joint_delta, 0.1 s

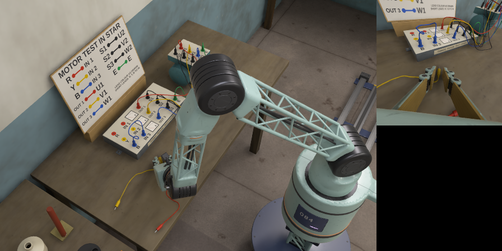R joints 44 44 130 -92 50 -9, 290 -613 830, -46 -62 -64, -81 59 1, 24. Torso joints 41. Base. Camera 1029 17 2281, -51 -35 -78, -55 83 -1

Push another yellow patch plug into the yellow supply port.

R500503500497500504476
